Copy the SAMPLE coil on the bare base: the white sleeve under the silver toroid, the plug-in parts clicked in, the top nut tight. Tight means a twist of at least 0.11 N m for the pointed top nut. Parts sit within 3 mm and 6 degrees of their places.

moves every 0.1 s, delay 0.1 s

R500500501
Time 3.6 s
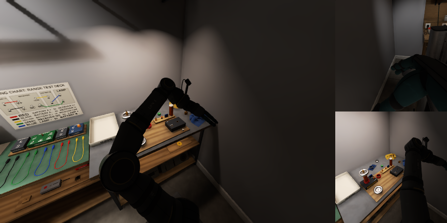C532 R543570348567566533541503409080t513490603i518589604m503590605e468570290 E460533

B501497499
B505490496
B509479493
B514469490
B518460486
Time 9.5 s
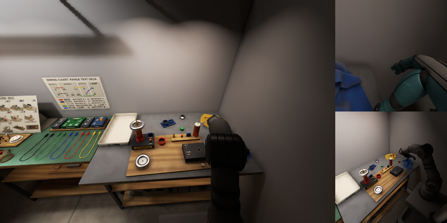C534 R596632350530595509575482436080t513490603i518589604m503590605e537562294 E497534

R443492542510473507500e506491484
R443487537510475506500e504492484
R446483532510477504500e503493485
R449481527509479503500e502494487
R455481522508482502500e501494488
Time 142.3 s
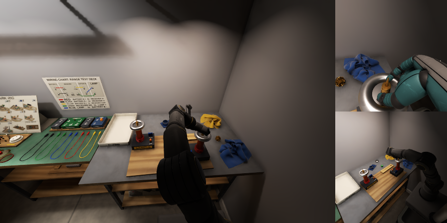C534 R551612361536583543577500437016t513520604i514559605m505537560e507562278 E497534

hold
hold
Re488507499
R501500500e475516500
Re465525501
Re463530502
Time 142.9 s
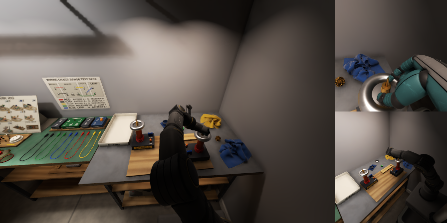C534 R551612361536583543577500436015t513520604i513559606m505536562e504564278 E497534

Re464534505
Re467537507
Re470541509
Re474543511
Re477546513
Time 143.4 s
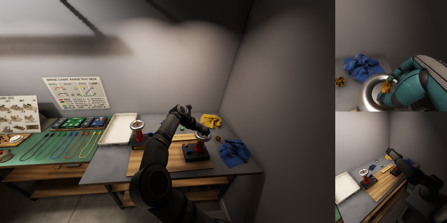C534 R551612361536583543577500436015t513520604i513559606m505536562e489578281 E497534

R501498500t500498500i500502499e482543513
R497491496t500492500i500508499e490523504
R494483491500498500500t500488500i500511500e496501491
R493477483499493501500i500510500e497485476
R494476477498487501500e496481465
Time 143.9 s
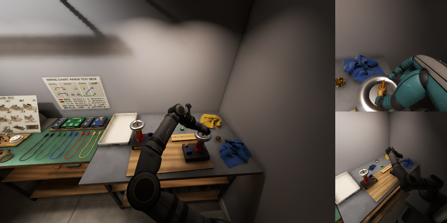C534 R549608359535583544578500438027t513512604i513567605m505536562e482591284 E497534

R497480473498483501500
R499485472498480501500
R502489471497479501500
R503491470497479501500
R504492468497479501500
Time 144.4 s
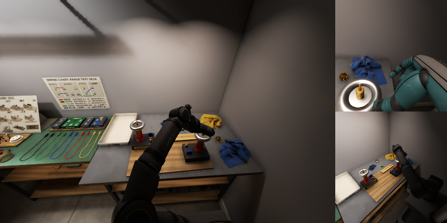C534 R547601347521584549592500461033t513508604i513571605m505536562e481584266 E497534

R504492468497480501500
R503492470497484501500
R502491475498488500500
R500494484498493500500
hold
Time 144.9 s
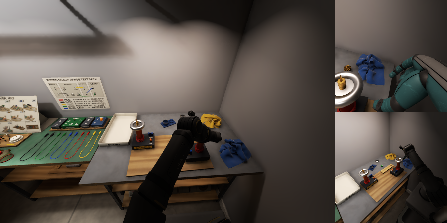C534 R548597335507586550599500485033t513508604i513571605m505536562e484580247 E497534

R501499499
R501499501500500500500
hold
R501500501
hold
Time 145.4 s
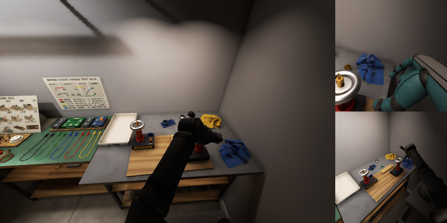C534 R547597333507587550599500487033t513508604i513571605m505536562e484580244 E497534

hold
hold
hold
hold
hold
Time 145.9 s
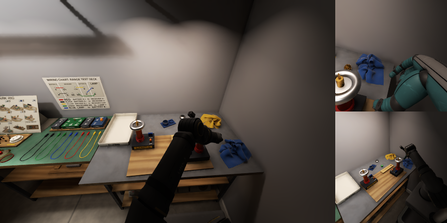C534 R547597333507587550599500487033t513508604i513571605m505536562e484580244 E497534

hold
hold
hold
hold
hold
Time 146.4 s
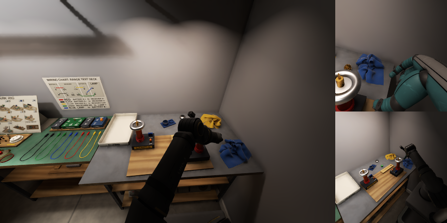C534 R547597333507587550599500487033t513508604i513571605m505536562e484580244 E497534

done
